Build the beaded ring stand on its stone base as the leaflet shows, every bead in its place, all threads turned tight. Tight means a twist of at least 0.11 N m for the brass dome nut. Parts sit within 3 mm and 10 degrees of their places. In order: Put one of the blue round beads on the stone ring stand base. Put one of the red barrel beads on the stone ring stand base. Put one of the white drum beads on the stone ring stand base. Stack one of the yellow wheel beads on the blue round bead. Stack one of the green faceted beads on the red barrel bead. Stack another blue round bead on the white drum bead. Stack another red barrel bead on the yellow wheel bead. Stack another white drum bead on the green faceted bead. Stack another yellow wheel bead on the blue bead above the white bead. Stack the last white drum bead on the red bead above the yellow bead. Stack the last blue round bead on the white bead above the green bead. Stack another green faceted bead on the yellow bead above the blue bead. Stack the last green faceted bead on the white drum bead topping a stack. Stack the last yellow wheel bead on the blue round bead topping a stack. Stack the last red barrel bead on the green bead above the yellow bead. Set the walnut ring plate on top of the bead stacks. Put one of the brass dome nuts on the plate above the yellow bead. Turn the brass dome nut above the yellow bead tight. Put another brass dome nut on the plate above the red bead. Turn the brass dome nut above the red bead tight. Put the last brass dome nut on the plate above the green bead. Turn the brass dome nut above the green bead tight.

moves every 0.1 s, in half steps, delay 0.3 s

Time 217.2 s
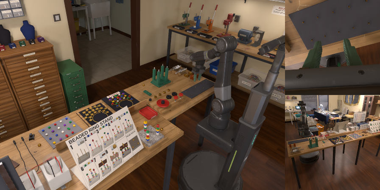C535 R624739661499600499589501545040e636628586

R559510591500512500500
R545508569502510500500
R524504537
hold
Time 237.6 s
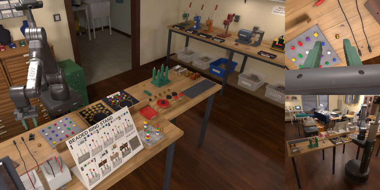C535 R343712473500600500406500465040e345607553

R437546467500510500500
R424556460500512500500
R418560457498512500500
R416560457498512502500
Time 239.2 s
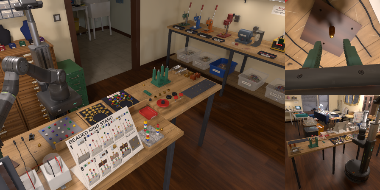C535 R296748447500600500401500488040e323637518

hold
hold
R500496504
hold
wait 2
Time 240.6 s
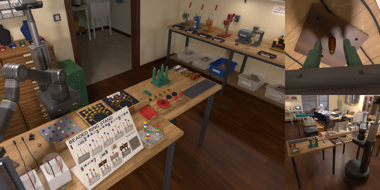C535 R296763445500600500401500488040e322646512

hold
hold
hold
R502492502
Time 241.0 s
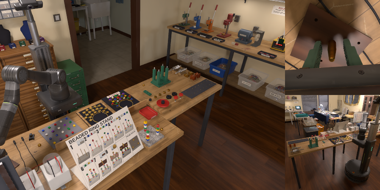C535 R296766445500600500401500488019e322647511

R502466502
R507438507
R538430524500492500500
R572438542500484500500
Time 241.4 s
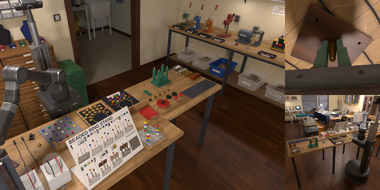C535 R296761445500600500401500488015e322646512

R593450554500480500500
R600460561500478500500
R602464561500478500500
R602464561500478498500
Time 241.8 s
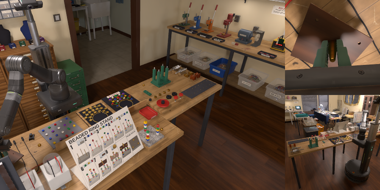C535 R310750453500600499402500478015e331632522

R602464561502478498500
R602464561502478500500
R602464561500478500500
R602464561500478500500
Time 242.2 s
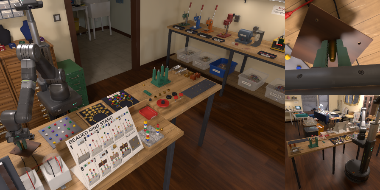C535 R336741467500600500408500460015e343620534

R602464559500478498500
R602464559500478498500
R602464561500480500500
R604464561502480500500
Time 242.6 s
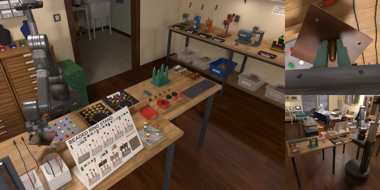C535 R356734479500600499415499447015e353612547

R604464561502478498500
R602464559500478498500
R602464559500478500500
R602464559500478500500
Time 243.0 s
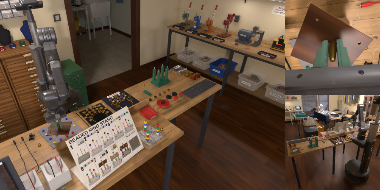C535 R379727492500600500425500433015e361607559

R602466559500478498500
R602464559502478498500
R602464559502478498500
R604464559500478498500
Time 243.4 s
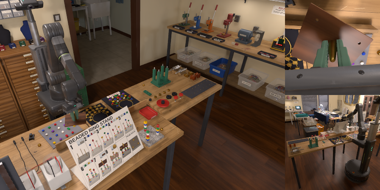C535 R405718507500600499440499420015e366604570

R604464559500478500500
R602464559500478500500
R602466559500478498500
R602464559502478498500
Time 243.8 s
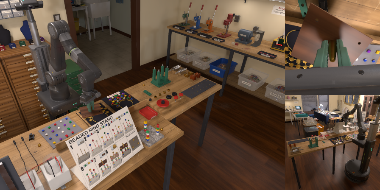C535 R428711520499600499454499411015e372604577

R600464559502478500500
R597466557500480500500
R582472547500482498500
R560478537500486498500
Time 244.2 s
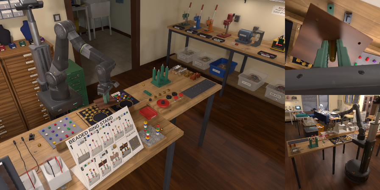C535 R448704532499600500468500405015e381606582

R530486519
R508494505
hold
hold
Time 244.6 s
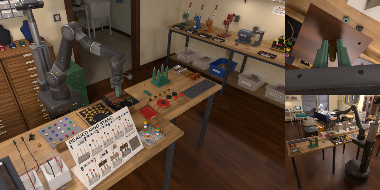C535 R462700540500600499477499403015e387609585

hold
hold
R494498499
R492500499
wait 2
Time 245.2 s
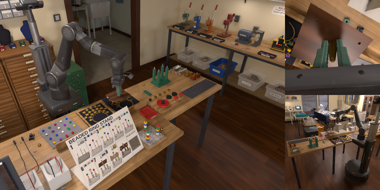C535 R462700540500600500477500403015e387609585

hold
B500505500
B501515499
B502528497
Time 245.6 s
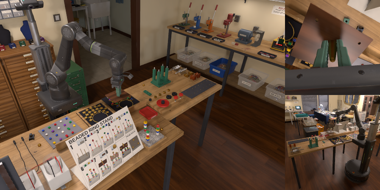C535 R462700540500600500477500403015e387609585

B503541496
B503551496
R502498504 B504557495
B504559494
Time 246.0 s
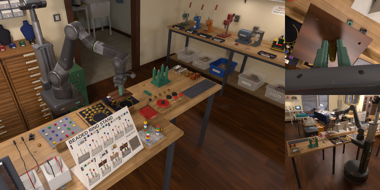C535 R469700545500600500477500403015e396609592

B504558495
B503554495
B503548496
B503538497
